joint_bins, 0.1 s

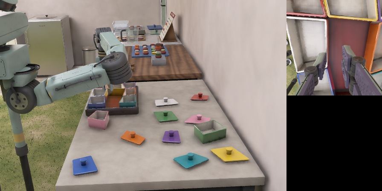R joints 5 104 -75 112 -71 98 21, 483 347 912, 1 0 -100, 100 -1 1, 26. Torso joints 582. Base. Camera 712 -1125 1409, -4 94 -35, 100 3 -4

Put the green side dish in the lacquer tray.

139 127 130 128 128 130 116 61 127 128 128 128
